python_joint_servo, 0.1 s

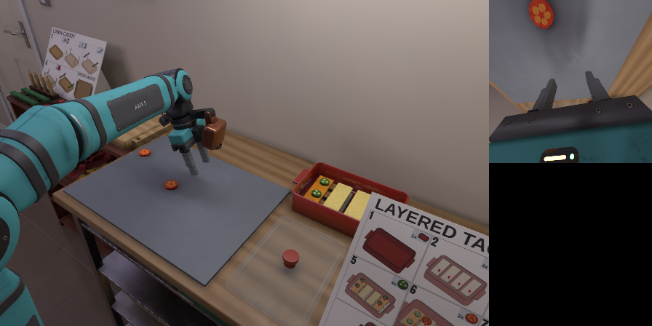R joints -40 -3 102 -17 83 100, 534 308 100, 16 -25 -95, 84 54 0, 56. Camera 208 -360 620, 48 67 -57, 82 -56 3
arm.servo_j([-0.695, -0.046, 1.773, -0.305, 1.457, 1.742])
arm.gripper.move(0.056)

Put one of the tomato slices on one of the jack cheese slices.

arm.servo_j([-0.840, -0.049, 1.806, -0.337, 1.479, 1.872])
